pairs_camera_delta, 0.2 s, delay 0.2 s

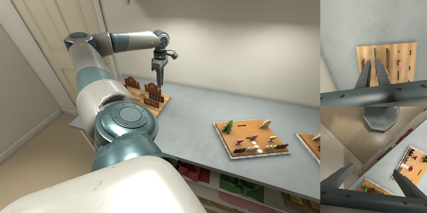R 521 162 271, 0 73 68, -36 -64 68, 128. L 1 -135 806, 0 73 68, -38 63 -68, 18. Base. Head 69 43. Camera 604, 0 -73 -68

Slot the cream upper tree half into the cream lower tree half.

R: position x=+0 y=+0 z=+0 rotation rx=+0.0 ry=+0.0 rz=+0.0 | L: position x=-106 y=-29 z=+32 rotation rx=+0.4 ry=+2.5 rz=+2.3 | base forward=+0 left=+0 turn_left=+0.0
